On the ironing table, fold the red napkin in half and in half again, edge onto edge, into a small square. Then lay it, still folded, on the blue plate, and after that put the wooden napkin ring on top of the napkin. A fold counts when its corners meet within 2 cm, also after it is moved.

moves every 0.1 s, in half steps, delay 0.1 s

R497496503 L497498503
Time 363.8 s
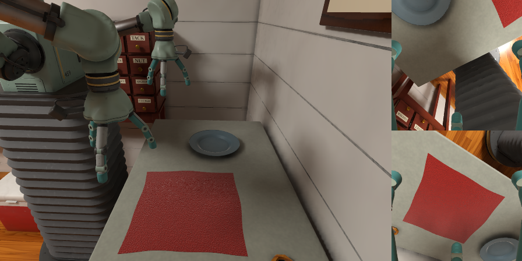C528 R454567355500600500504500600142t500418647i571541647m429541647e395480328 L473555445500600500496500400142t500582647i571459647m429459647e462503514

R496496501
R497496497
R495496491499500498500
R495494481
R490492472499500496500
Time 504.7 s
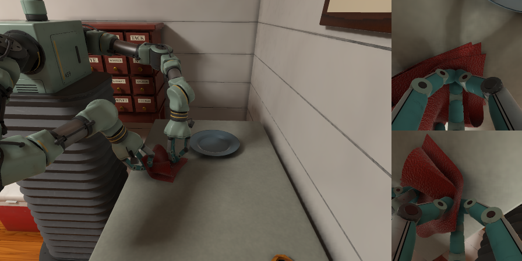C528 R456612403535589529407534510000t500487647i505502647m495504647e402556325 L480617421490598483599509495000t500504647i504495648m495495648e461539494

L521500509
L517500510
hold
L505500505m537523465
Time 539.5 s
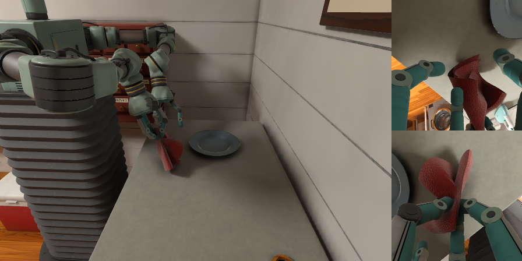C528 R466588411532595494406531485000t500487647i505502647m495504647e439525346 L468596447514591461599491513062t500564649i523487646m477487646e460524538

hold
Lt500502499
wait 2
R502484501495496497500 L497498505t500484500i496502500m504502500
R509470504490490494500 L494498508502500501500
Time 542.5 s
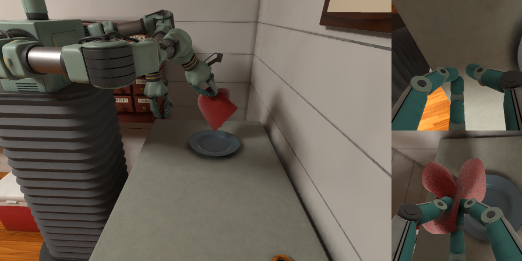C528 R515565457552575540474559424000t500487647i505502647m495504647e453521369 L460595470509600499599492513008t500521647i507497648m494497648e460508534

R528502573509486495500 L493498514506500500500t500494500
R523500564508488498500 L493498514506498500500t500494500
R520500551506490498500 L495498512t500494500
R515500540 L494498510504500501500t500494500
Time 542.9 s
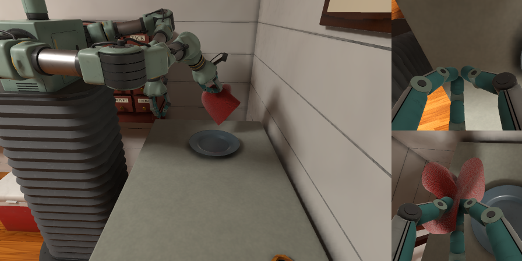C528 R520566469550572548481563425000t500487647i505502647m495504647e456524379 L459595472508600503599492513003t500514647i507497648m494497648e460507534

R509498525503496497500 Lt500494500
Lt500494499
Lt500496498i493503497m506503497
Lt500495498i492504496m507504496
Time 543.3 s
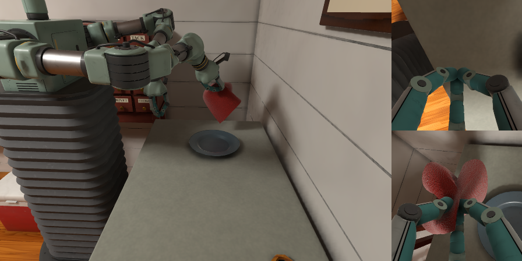C528 R522566474549571550483564425000t500487647i505502647m495504647e457526383 L459595473508600504599492513000t500509648i507497648m494496648e460507534

Lt500496498
hold
hold
hold
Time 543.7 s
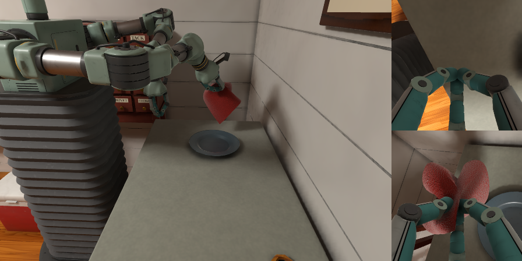C528 R522566474549571550483564425000t500487647i505502647m495504647e457526383 L459595473508600504599492513000t500509647i506497648m494497648e460507534

R499498496
R500500492
R501500489 L498498499i493503496
R500500492 Lm506504496
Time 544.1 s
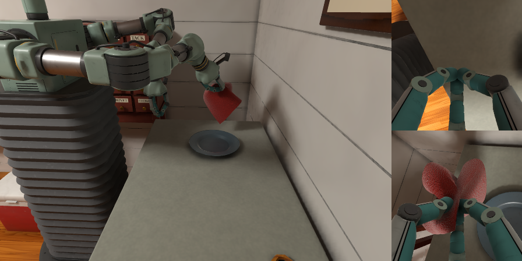C528 R523566473549571550483564425000t500487647i505502647m495504647e457526383 L459595473508600504599492513000t500509647i506497648m494497648e460507534

hold
L498498499i494503496
hold
hold
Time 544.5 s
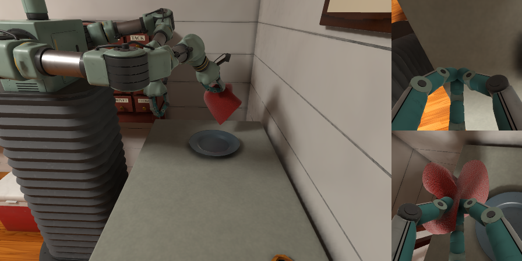C528 R523567472549571550483564425000t500487647i505502647m495504647e457526382 L459595473508600504599492512000t500509647i506497648m494497648e460507534

hold
hold
Lm505504496
hold
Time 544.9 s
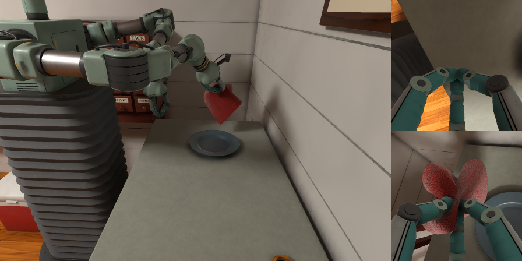C528 R523567472549571550483564425000t500487647i505502647m495504647e457526382 L459595473508600504599492513000t500508647i507497648m494497648e460507534

hold
Lt500496498
hold
Li495503497
